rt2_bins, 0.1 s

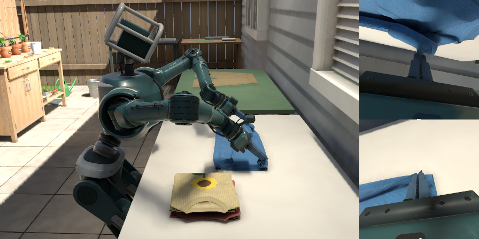R 535 -170 845, 74 0 -67, 0 -100 0, 3. L 508 162 884, 81 -2 -58, 2 100 -1, 3. Base. Camera 355 -1453 1387, -9 95 -30, 100 8 -3

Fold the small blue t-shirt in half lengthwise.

0 125 128 127 128 126 128 251 122 128 122 128 124 128 252 128 128 128
